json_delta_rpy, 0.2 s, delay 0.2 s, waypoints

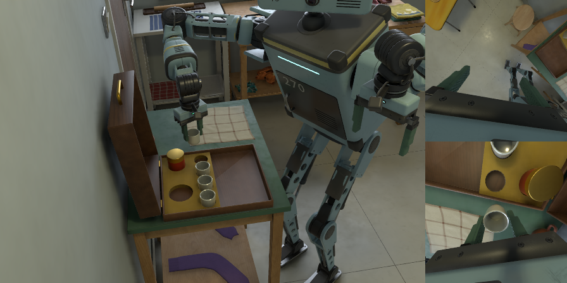R 413 -250 88, -1 -1 -100, 100 -10 0, 48. L 354 416 405, 0 0 -100, 0 -100 0, 110. Base. Camera 1104 803 998, -47 -64 -60, -78 63 -6

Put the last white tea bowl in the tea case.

{"right": {"position": {"x": 19.1, "y": 64.5, "z": -10.7}, "rotation": {"roll": 0.1, "pitch": 0.1, "yaw": -0.8}, "grip": 0.39}, "left": {"position": {"x": 0.0, "y": 0.3, "z": -0.5}, "rotation": {"roll": -0.1, "pitch": 0.0, "yaw": 0.0}}, "base": {"forward": 0.8, "left": -0.4, "turn_left": 0.0}}
